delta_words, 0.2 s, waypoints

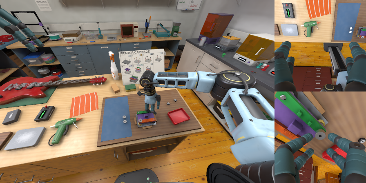R 105 488 327, 25 96 -15, 51 0 86, 29, tips 18 -22 131, 19 23 131, -19 22 131, -19 -22 131. L -372 97 282, 0 100 0, 98 0 17, 112, tips 19 66 131, 19 -66 131, -19 -66 131, -19 66 131. Base. Head -10 45. Camera 1448, 0 71 70, 100 0 0

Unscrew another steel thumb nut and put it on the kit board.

R left 7 down 1 near 7 cw 37t500500500i500500500m500500500 L right 0 B500500500
